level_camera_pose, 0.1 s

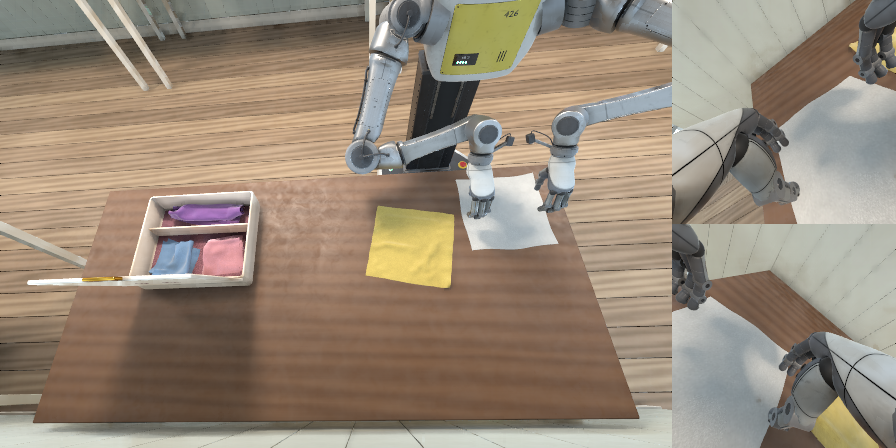R 355 935 515, -1 100 1, 4 1 -100, 58, tips 13 14 134, 25 88 136, 7 89 135, -11 87 131. L 551 937 527, 0 100 2, -4 -2 100, 56, tips 13 -16 134, 25 -89 135, 6 -88 135, -11 -87 131. Base. Camera 999, -8 89 44, 100 9 0
R589734379499600501504501400058t500500500i500500500m500500500r500500500 L638734382500600502496498600056t500500500i500500500m500500500r500500500 B500500500

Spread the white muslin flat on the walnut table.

R591735379500600501504501400054t500503500i500498500m499498500 L640736382500600502496498600054t500499500i500501500m500502500
